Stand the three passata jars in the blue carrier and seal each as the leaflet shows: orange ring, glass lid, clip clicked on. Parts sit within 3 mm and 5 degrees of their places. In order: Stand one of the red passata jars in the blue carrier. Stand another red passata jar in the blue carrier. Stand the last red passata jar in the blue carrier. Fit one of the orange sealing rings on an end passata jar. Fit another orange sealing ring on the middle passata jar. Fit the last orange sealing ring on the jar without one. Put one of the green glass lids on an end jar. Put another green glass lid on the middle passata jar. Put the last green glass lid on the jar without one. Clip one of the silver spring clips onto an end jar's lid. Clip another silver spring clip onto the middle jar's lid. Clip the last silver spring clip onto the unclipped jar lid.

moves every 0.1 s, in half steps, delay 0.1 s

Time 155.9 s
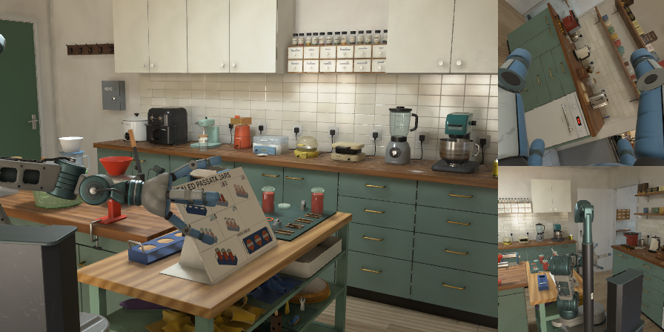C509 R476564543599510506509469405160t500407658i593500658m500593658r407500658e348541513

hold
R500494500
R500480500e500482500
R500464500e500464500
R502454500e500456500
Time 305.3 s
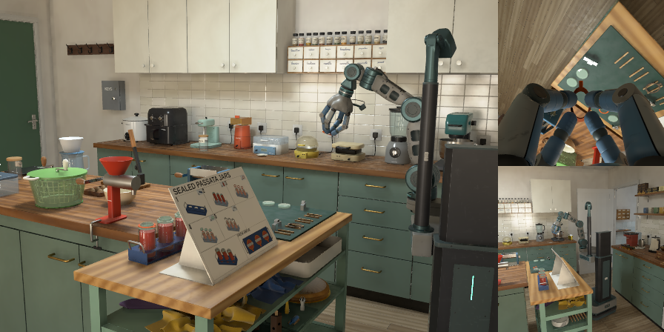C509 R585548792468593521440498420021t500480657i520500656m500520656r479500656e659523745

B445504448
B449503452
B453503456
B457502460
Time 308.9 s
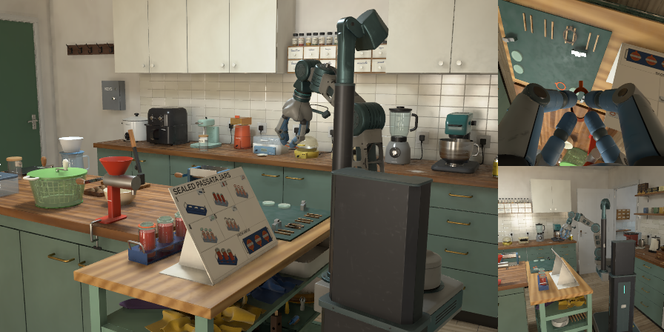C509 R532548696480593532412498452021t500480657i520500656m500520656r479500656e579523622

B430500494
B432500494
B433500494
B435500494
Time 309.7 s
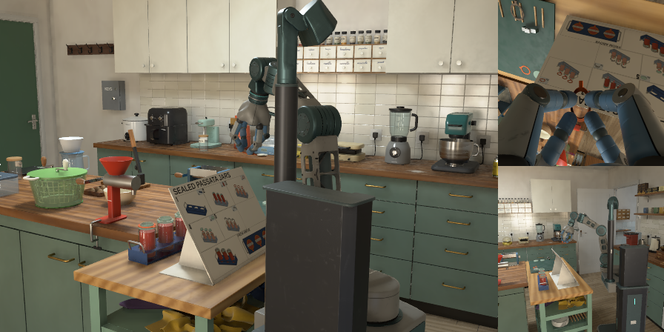C509 R495548654481593533411498455021t500480657i520500656m500520656r479500656e540523579

B452500496
B456500496
B460500496
B465500497
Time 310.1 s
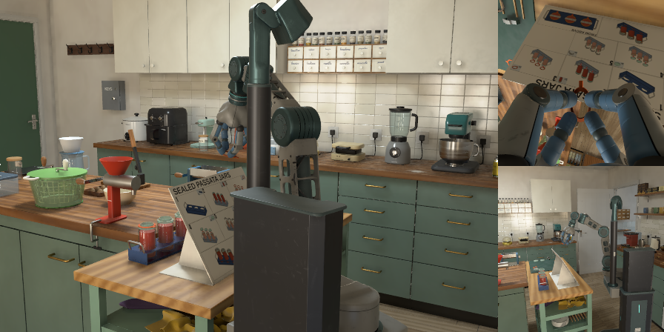C509 R481548639482593533410498456021t500480657i520500656m500520656r479500656e525523563

B470500497
B474500498
B479500498
B485500499
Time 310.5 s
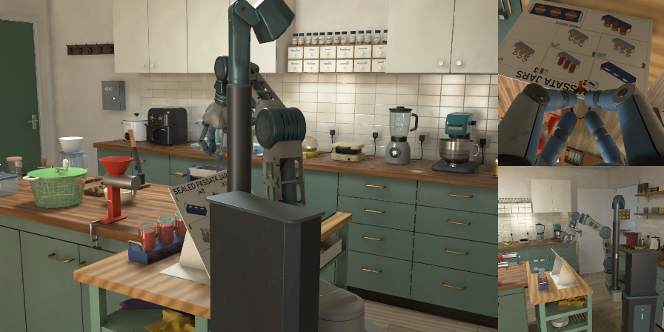C509 R473548631482593533410498457021t500480657i520500656m500520656r479500656e516523553

B491500500
hold
hold
hold
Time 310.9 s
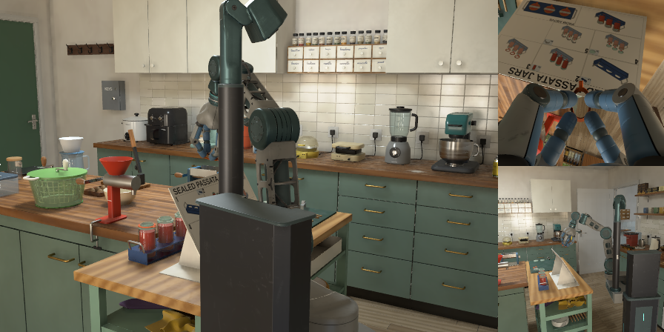C509 R470548627482593533410498457021t500480657i520500656m500520656r479500656e512523550

hold
hold
hold
hold
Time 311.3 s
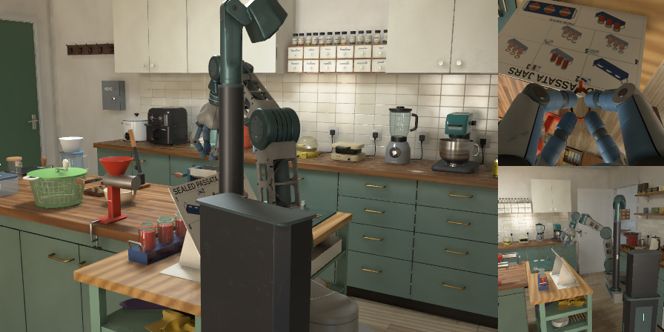C509 R470548627482593533410498457021t500480657i520500656m500520656r479500656e513523550

B498500497
B495500490
B492500482
B488500474
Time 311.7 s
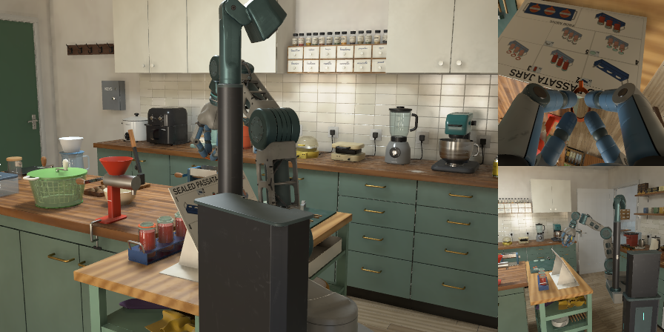C509 R471548627483593533409498458021t500480657i520500656m500520656r479500656e512523550

R502500500 B484501467
B480501460
B477501454
B475501448
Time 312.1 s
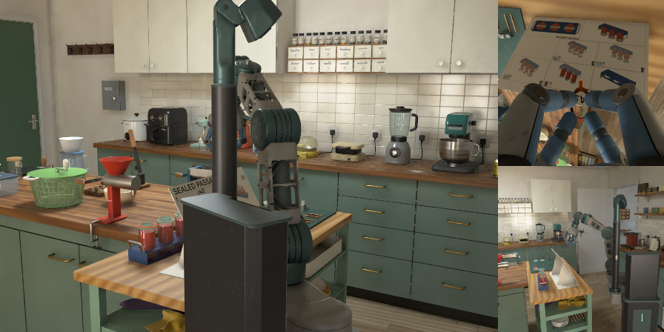C509 R480548627486593535405498469021t500480657i520500656m500520656r479500656e513523547

R502500500 B472502442
B469502437
B466502433
B464502429
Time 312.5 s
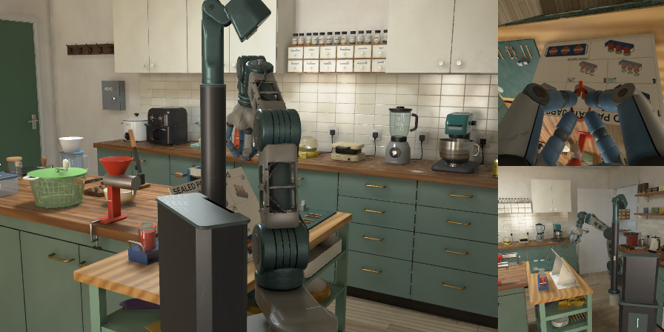C509 R496548626493593537401498487021t500480657i520500656m500520656r479500656e513523541

B463503425
B462503422
B461503422
B460503421
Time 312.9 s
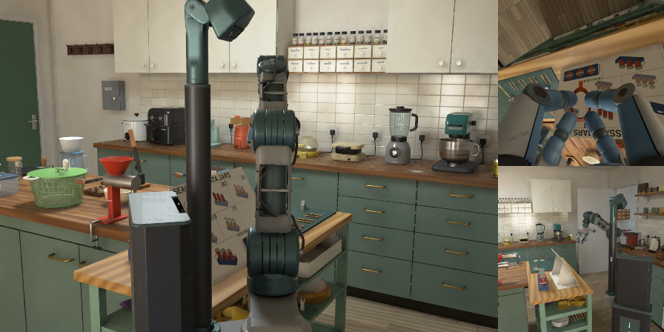C509 R515548619502593538401498511021t500480657i520500656m500520656r479500656e511523532

R500498498 B460503420
B460503420
B461503421
B462503423
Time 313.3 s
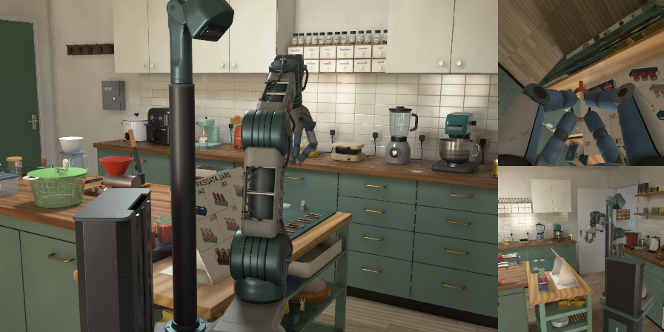C509 R532548607511593536406498535021t500480657i520500656m500520656r479500656e507523524

B463503426
B464503429
B466503434
R500500500 B469502439
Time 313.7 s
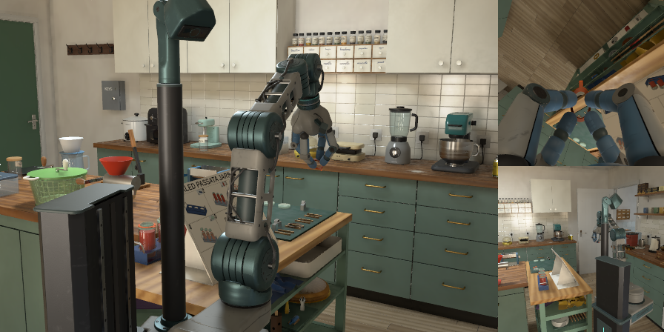C509 R545548593519593532417498556021t500480657i520500656m500520656r479500656e501523518

B472502444
R500500502 B474502448
B477502455
B481501463
